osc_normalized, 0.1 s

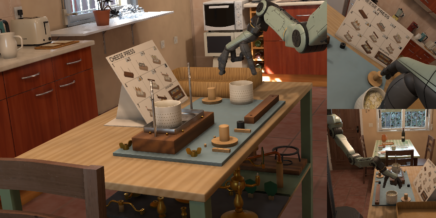R 583 -569 146, 0 1 -100, 99 -14 0, 114, tips 19 -10 148, 31 123 150, 8 123 150, -14 49 80. Base. Camera 87 1520 574, 36 -90 -25, -93 -35 -8

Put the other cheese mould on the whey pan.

[-0.016, -0.039, -0.044, 0.000, 0.000, 0.000, -0.97, 0.000, 0.000, 0.000, 0.000, 0.000, 0.000, 0.000, 0.000, 0.000, 0.000, 0.000, 0.000, 0.000, 0.000, 0.000]
